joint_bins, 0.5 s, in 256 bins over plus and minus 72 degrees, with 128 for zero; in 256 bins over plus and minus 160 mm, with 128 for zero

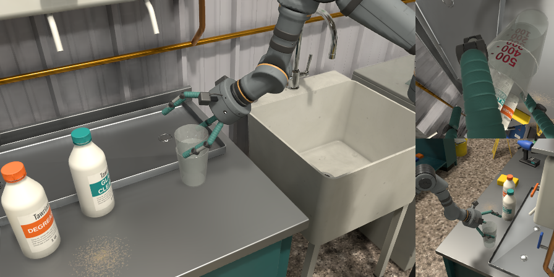R joints 68 -19 50 116 2 -42 103, 506 -544 158, 57 -50 -65, -50 43 -76, 128. Torso joints 936. Camera 832 251 730, -37 -73 -57, -89 46 -1

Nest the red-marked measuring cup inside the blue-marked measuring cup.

129 127 117 135 126 133 128 255 128
